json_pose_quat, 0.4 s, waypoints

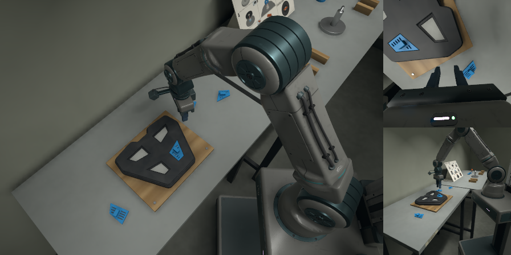R 429 -322 83, 0 1 -100, 43 -90 -1, 34. Base. Camera 367 167 843, 3 -49 -87, -100 -5 -1
{"arm": {"position": [0.429, -0.322, 0.083], "rotation": [0.004, -0.976, -0.219, 0.002], "gripper": 0.034}, "base": [0.000, 0.000, 0.000]}

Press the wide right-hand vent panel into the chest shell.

{"arm": {"position": [0.420, -0.399, 0.073], "rotation": [0.004, -0.845, -0.534, 0.004]}, "base": [0.001, 0.000, 0.001]}
